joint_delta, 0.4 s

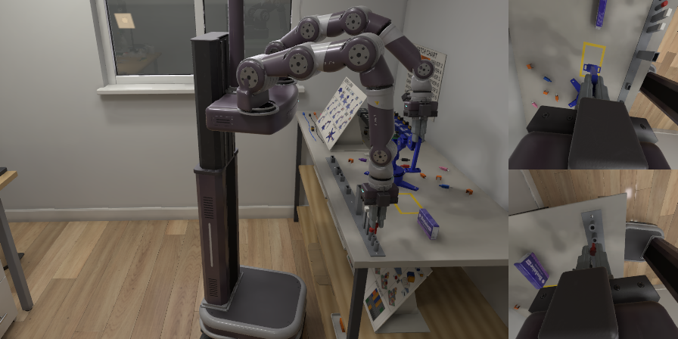R joints 16 71 -6 104 0 8 59, 449 -299 81, 4 -1 -100, -96 -27 -3, 13. L joints -17 53 12 63 13 46 -67, 572 -8 251, 5 -19 -98, -97 -26 0, 9. Torso joints 857. Base. Camera 344 -1365 725, -22 88 -42, 97 24 -1

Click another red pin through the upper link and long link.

R393401573665485178579487 L500500500500500500500491 B500500500
